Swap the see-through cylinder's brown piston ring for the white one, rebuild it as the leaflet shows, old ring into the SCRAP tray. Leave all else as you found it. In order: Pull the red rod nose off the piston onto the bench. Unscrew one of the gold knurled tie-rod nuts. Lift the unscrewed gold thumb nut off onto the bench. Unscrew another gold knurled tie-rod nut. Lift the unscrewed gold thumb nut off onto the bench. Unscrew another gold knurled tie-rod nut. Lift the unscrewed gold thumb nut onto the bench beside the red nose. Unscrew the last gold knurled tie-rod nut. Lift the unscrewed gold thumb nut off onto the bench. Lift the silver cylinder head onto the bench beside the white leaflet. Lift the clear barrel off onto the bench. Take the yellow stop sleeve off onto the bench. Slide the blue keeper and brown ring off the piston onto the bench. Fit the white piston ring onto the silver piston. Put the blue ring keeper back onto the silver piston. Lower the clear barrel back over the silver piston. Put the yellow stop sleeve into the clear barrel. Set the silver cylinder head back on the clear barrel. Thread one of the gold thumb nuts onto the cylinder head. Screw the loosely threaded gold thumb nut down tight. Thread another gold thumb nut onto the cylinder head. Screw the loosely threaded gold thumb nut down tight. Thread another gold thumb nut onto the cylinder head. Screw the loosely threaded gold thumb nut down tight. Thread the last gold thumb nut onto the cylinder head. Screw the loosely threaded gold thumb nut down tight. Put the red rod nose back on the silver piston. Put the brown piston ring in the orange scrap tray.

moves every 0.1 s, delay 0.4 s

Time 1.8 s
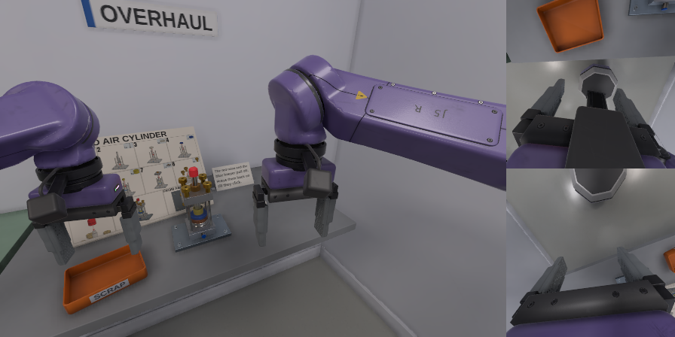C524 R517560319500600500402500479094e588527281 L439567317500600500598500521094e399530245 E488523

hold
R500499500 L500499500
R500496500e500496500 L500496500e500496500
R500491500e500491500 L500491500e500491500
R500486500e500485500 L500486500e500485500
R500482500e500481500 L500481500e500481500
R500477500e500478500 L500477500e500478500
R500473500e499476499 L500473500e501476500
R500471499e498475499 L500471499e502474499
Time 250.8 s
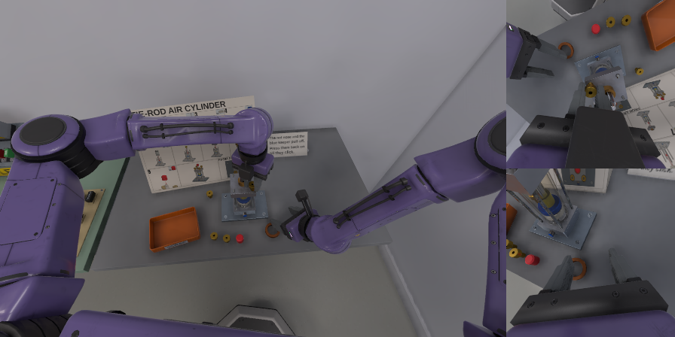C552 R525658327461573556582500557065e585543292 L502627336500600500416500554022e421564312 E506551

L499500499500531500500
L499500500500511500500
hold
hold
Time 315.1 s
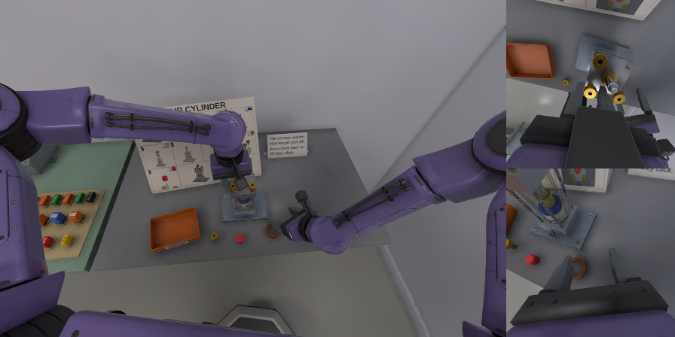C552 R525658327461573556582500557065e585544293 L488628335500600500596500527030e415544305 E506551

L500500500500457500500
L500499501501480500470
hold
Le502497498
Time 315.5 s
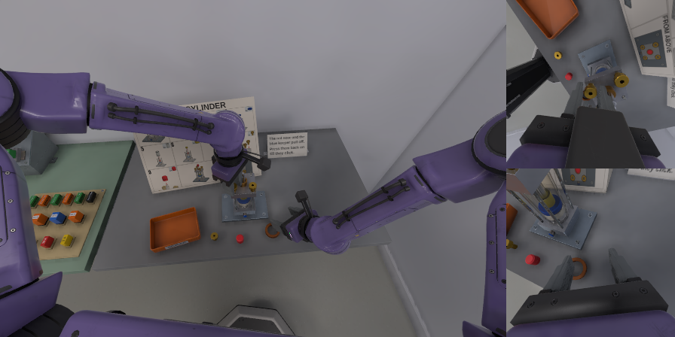C552 R525658327461573556582500557065e586544293 L488628335500600499538501592030e421535302 E506551

hold
L499500500500505500500
L499500500500525500500e498501501
L499500499500549500500
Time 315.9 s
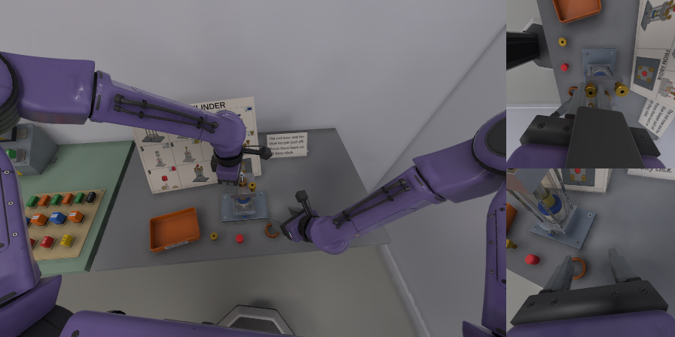C552 R525658327461573556582500557065e585544293 L488628335500600500511500599022e428527298 E506551

L499500500500564500500e482517509
L499500500500568500500
L499500500500568500500e478526511
L499500500500569500500
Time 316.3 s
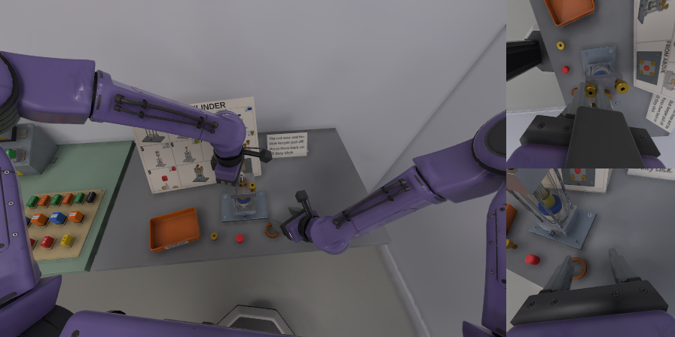C552 R525658327461573556582500557065e585544293 L488628335500600500530500595022e428527298 E506551

L499500501500569500500e481527509
L500500501500569500500
L500500501500568500500e486525507
L500500501500568500500
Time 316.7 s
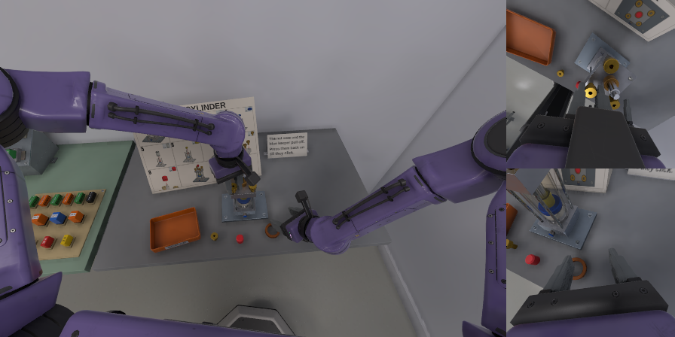C552 R525659327461573556582500557065e585544293 L488628335500600500593500538022e422534301 E506551

L501500501500568500500e489524505
L501500500500569500500
L501500500500569499500e491523504
L501500500500569500500
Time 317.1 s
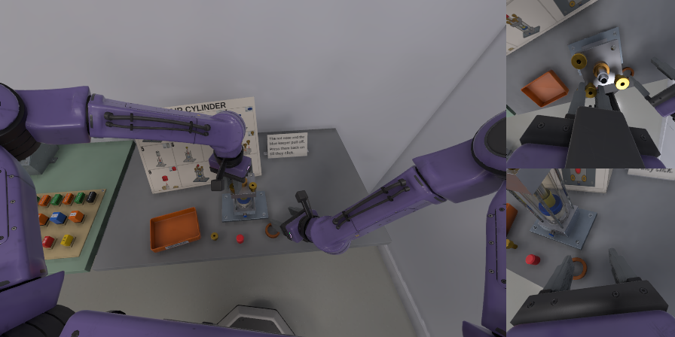C552 R525658327461573556582500557065e586544293 L488628335500600500587500451022e416543304 E506551

L501500500500568500500e494523504
L501500499500568500500
L501500499500568499500e494522502
L501500499500569500500
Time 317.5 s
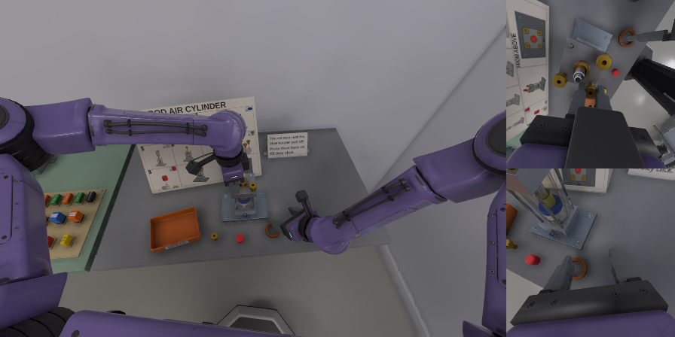C552 R525658327461573556582500557065e586544293 L487628335500600500515500401022e412551306 E506551

L501500499500569500500e497521502
L501500498499569500500
L501500498499569500500e497521501
L501500498500569500500
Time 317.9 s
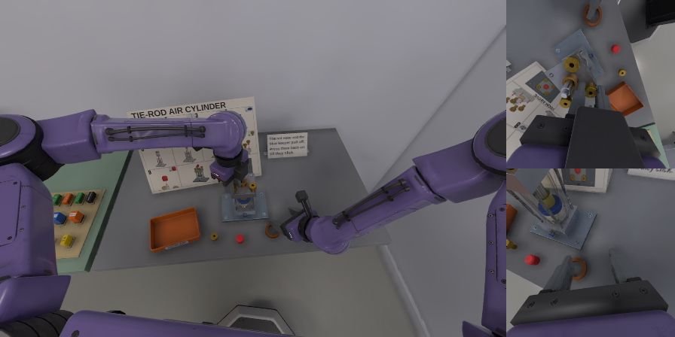C552 R525659327461573556582500557065e586544292 L487628335500600500433500426022e409559307 E506551

L500500498500568500500
L500500498500568500500e498518501
L500500498500569500500
L499500498500569500500e501520500
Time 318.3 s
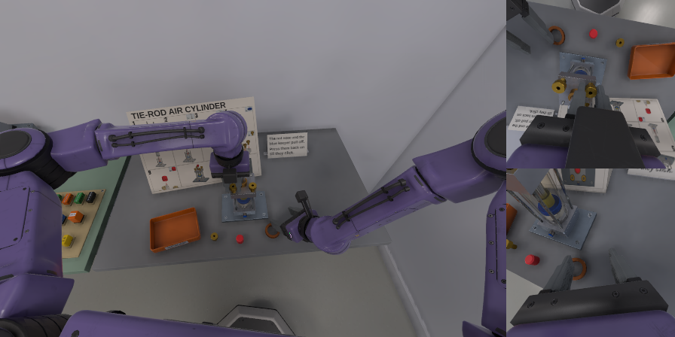C552 R525658327461573556582500557065e585544292 L488628335500600500400500507022e408566307 E506551

L499500498500569500500e501525499
L499500499500564500500
L499500499500544500500
hold
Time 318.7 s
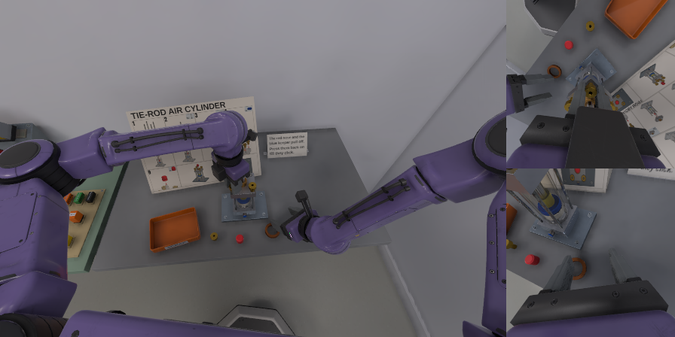C552 R525658327461573556582500557065e585544292 L488628335500600500443500582022e408573307 E506551

hold
hold
L499500499500500500510
L498500499500500500508
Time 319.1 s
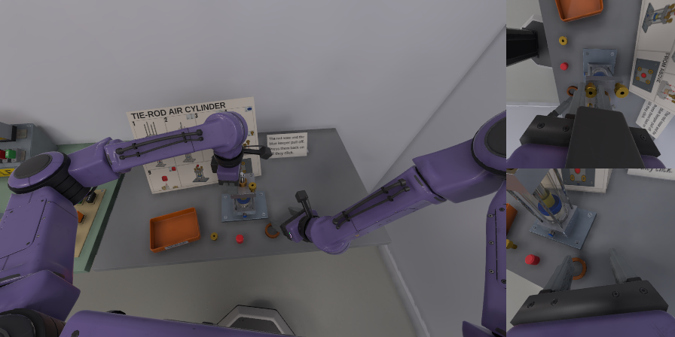C552 R525659327461573556582500557065e585544293 L488629335500600500508500600022e408580307 E506551

hold
hold
L501500500500495500500
L501500500499475500500e501495501
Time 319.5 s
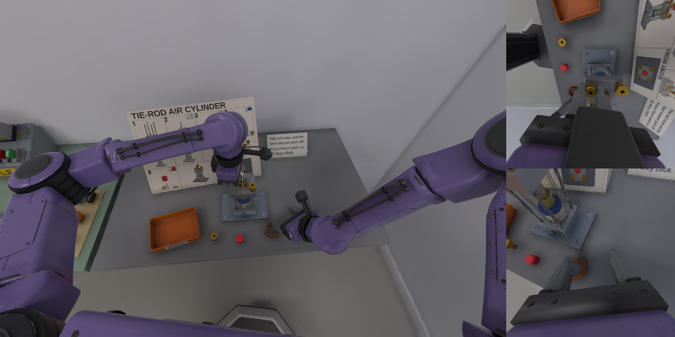C552 R525659327461573556582500557065e585544293 L488629335500600500512500599032e408581307 E506551

L501500500499452500500
L500500500500436500500e500486501
L499500500500432500500
L500500500500431500500e499483501
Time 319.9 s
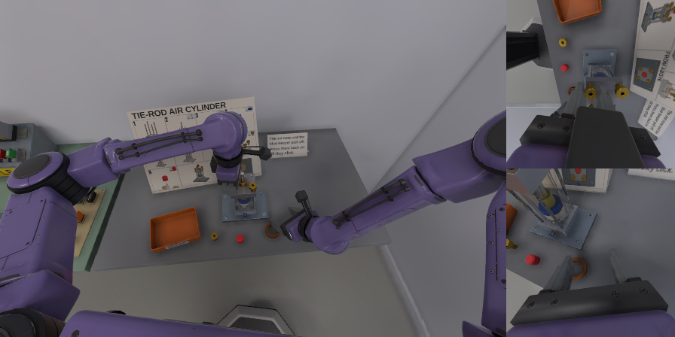C552 R525659327461573556582500557065e586544293 L487629335500600500508500600030e408580307 E506551

L500499500500431500500
L500499500500431500500e501482500
L500499500500432500500
L500500500500432500500e503483500
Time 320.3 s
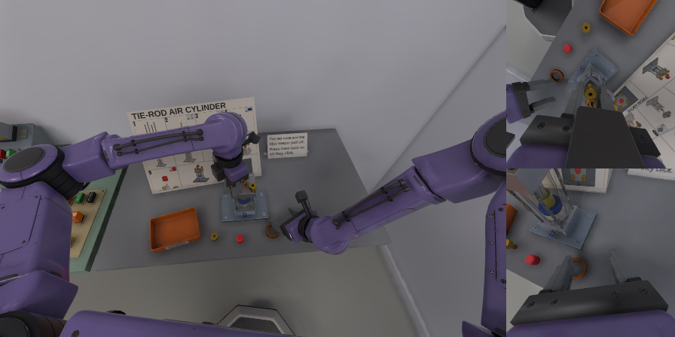C552 R525659327461573556582500557065e586544293 L487629335500600500434500575030e408576308 E506551

L500499500500432500500e504482500
L500500500499431500500e504485500
L500500499499431500500
L500500499499431500500e505482499
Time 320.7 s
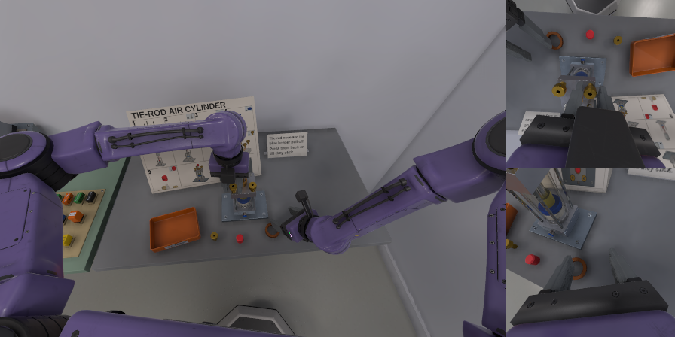C552 R525658327461573556582500557065e585544293 L487628335500600500400500495030e408568308 E506551

L500499500500432501500
L500499500500432501500e504482498
L500499500500432500500
L500500499500431500500e506481497
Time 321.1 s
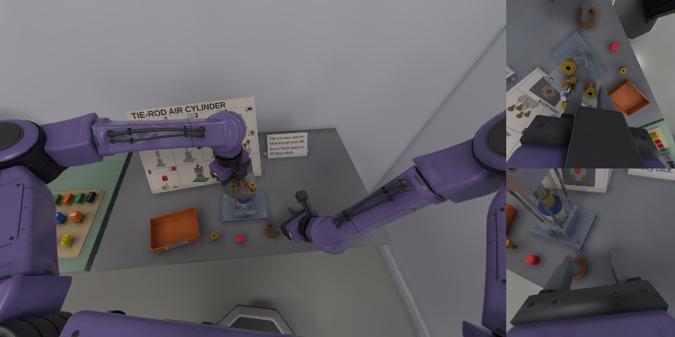C552 R525658327461573556582500557065e586544293 L488629335501600500442500418030e409562307 E506551

L500500500500431500500
L500500500500431500500e508480496
L500499500500432500500
L500500500500432500500e510479495
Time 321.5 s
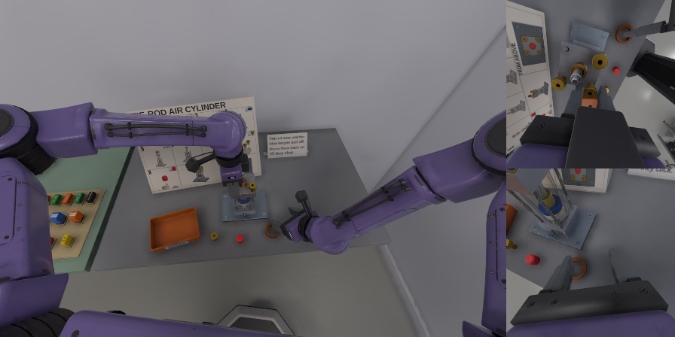C552 R525658327461573556582500557065e585544293 L487629335500600500527500404030e411554307 E506551

L500499500500432500500
L500500500500432500500e512478494
L500499500500431500500
L500500499500431500500e515478492
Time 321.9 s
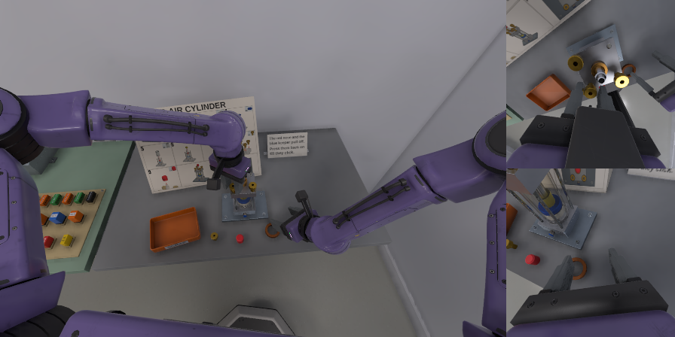C552 R525658327461573556582500557065e585544293 L487628335500600500592500462030e414546305 E506551

L500500500500432500500
L500500499500432500500
L500499500500436500500e532468484
L500499500500456500500
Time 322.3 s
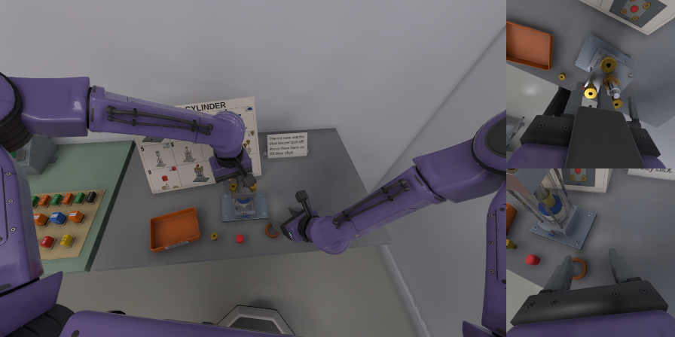C552 R525658327461573556582500557065e586544293 L487629335500600500587500548030e419537303 E506551

L500499501500480500470
hold
hold
hold
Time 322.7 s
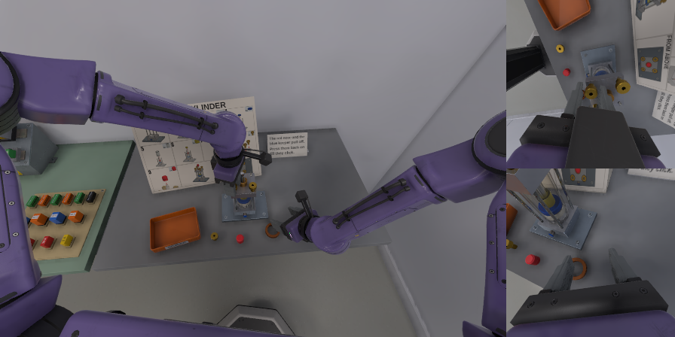C552 R525658327461573556582500557065e586544293 L488629335500600500521500598030e428527298 E506551

L499500500500505500500e502498498
L499500500500525500500e499500500
L499500499500549500500
L499500499500564500500
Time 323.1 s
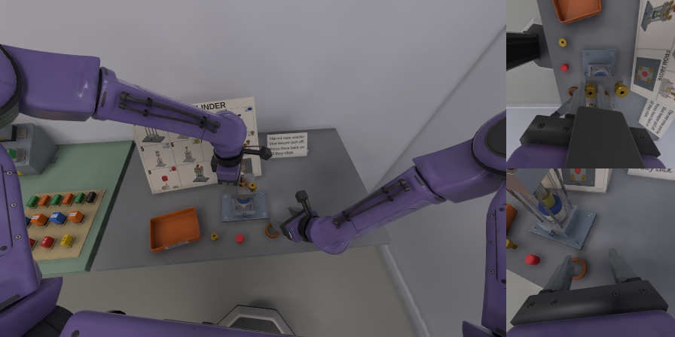C552 R525658327461573556582500557065e585544293 L488629335500600500511500599022e431524296 E506551

L499500499500568499500e475523512
L499500500500568499500
L500500500500568499500e476528512
L500500500500569500500
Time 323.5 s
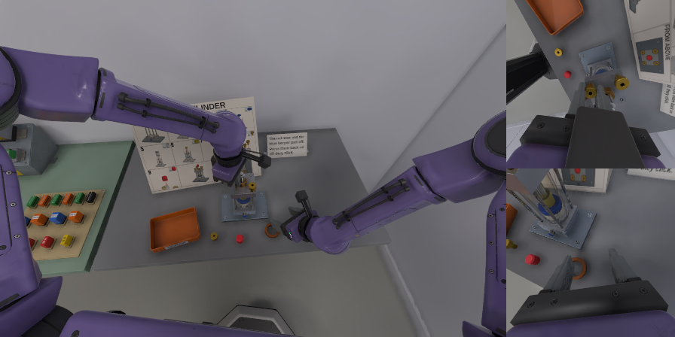C552 R525659327461573556582500557065e585544293 L487629335500600500550500587022e430525297 E506551

L500500500500569499500e481527510
L500500500500569499500
L500500500500568500500e485526507
L500500500500568500500
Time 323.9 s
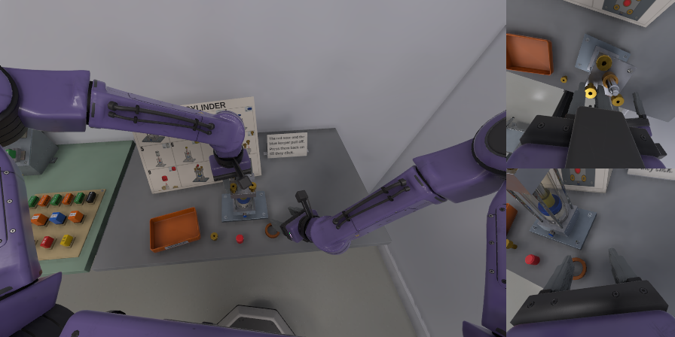C552 R525658327461573556582500557065e585544293 L487628335500600500599500516022e422533301 E506551

L500500500500568500500e488524505
L500500500500569500500
L500500499500569500500e492523505
L500500499499568500500
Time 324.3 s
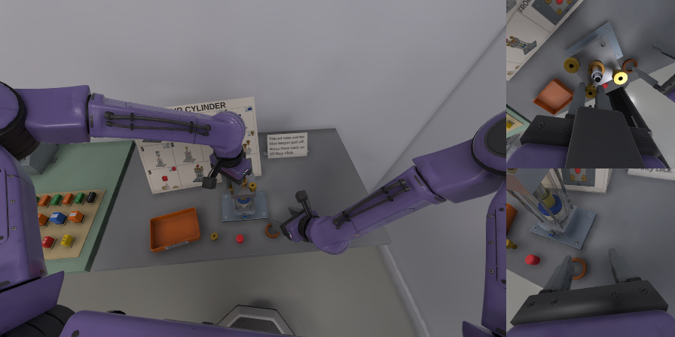C552 R525658327461573556582500557065e585544293 L487628335500600500574500433022e416542304 E506551

L500500499499568500500e492522503
L500500499499568500500
L500500499500569500500e494521502
L500500499500569500500
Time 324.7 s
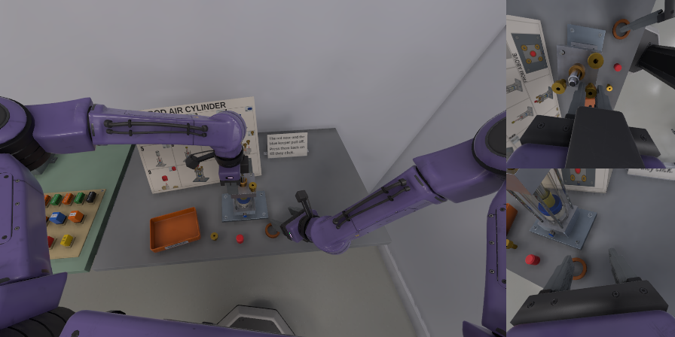C552 R525658327461573556582500557065e586544293 L487629335500600500493500400022e412551306 E506551

L500500499500569500500e497520502
L500500499500568500500
L500500499499568500500e496522501
L500500499499569500500
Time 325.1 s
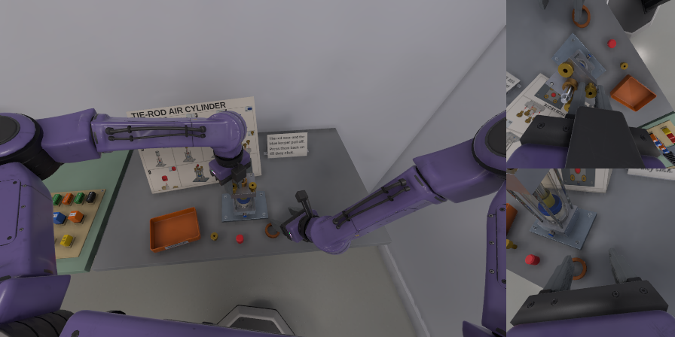C552 R525658327461573556582500557065e585544293 L487629335500600500418500443022e410558307 E506551

L500500499500569500500
L500500499500569500500e498517500
L500500499500568500500
L499500499500568499500e500526499
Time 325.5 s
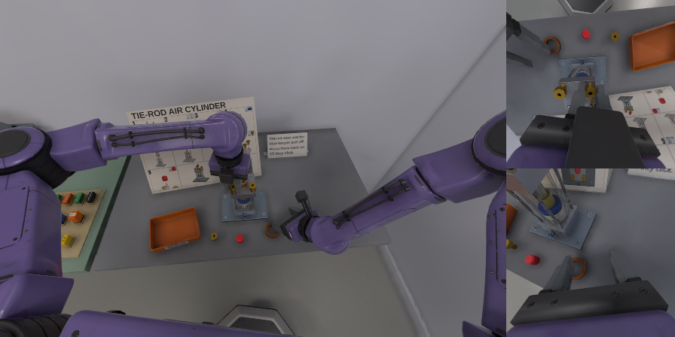C552 R525659327461573556582500557065e585544293 L487629335500600500404500529022e408566307 E506551

L499500499500564499500
L499500499500544500500
hold
L499500499500505500500
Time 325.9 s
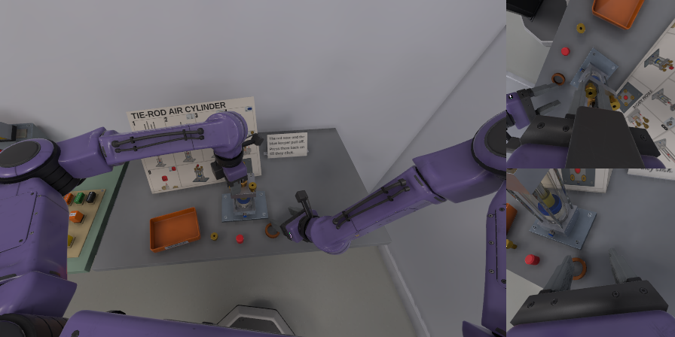C552 R525658327461573556582500557065e585544293 L488629335500600500463500593022e408572308 E506551

hold
hold
hold
L499500499500499500510
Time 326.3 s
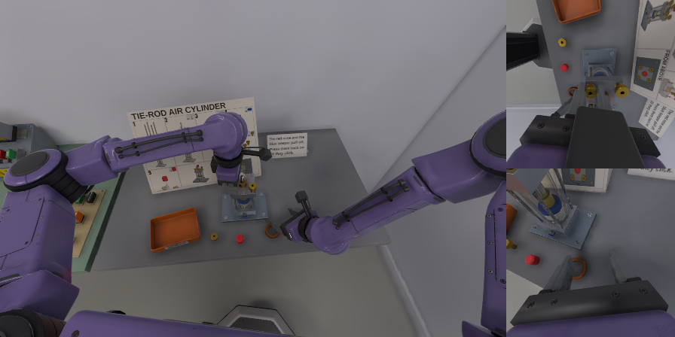C552 R525659327461573556582500557065e585545293 L487629335500600500512500599022e408579307 E506551

L499500499500499500508
hold
L500500500
L501500501500487500500e499499500
L501500500500463500500
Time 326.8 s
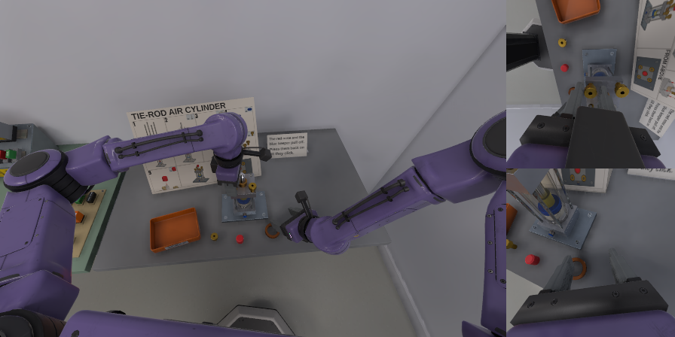C552 R525659327461573556582500557065e585545293 L487629335500600500512500599032e408579307 E506551

L500500500500443500500e500486501
L500500500500434500500
L500500500499433500500e499486500
L500499500500432500500
